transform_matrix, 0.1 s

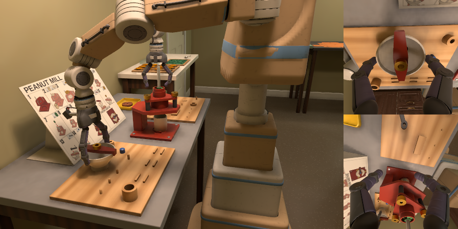R 410 -125 170, 0 2 -100, -99 -16 0, 72, tips 0 -50 146, 0 39 141. L 476 325 73, -11 0 -99, -1 -100 0, 107, tips 0 63 146, 0 -62 147. Base. Camera 64 969 478, 23 -90 -37, -97 -24 -2
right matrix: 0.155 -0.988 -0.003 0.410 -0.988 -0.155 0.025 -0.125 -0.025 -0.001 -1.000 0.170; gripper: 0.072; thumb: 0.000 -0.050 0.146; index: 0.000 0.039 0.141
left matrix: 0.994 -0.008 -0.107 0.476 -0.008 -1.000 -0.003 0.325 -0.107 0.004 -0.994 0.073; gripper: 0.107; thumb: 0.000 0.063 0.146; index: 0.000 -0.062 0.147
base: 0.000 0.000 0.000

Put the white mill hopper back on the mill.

right matrix: 0.223 -0.975 -0.006 0.416 -0.974 -0.223 0.033 -0.154 -0.033 -0.002 -0.999 0.153; gripper: 0.055; thumb: 0.000 -0.042 0.142; index: 0.000 0.027 0.130
left matrix: 0.994 -0.008 -0.107 0.476 -0.008 -1.000 -0.002 0.325 -0.107 0.002 -0.994 0.074; gripper: 0.090; thumb: 0.000 0.042 0.147; index: 0.000 -0.030 0.147
